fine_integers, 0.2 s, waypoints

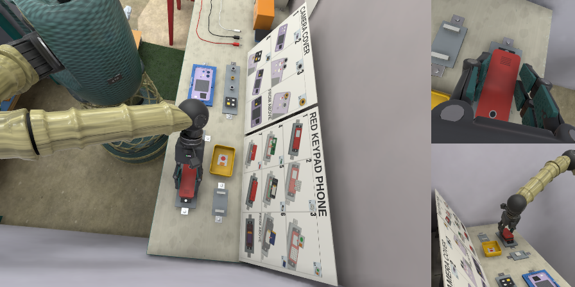R 734 -16 61, 43 -42 -80, -69 -72 0, 47. Camera 864 -76 738, -24 29 -93, 62 78 8
73399,-1632,6087,25684,-10367,8599,4726

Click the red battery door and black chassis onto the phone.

73521,-1743,5764,25667,-10354,8612,3749
